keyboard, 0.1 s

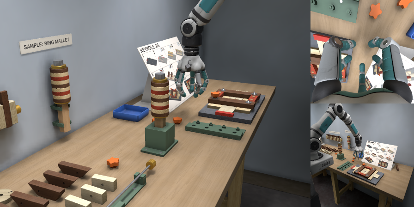R 140 366 1229, 1 100 0, -40 0 92, 64, tips 0 -38 146, 36 -12 146, 23 30 147, -25 35 146, -36 -12 146. Base. Camera 1309, 0 32 95, 100 1 0

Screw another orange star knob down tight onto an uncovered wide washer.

> a23 f3 s16 q8 x2
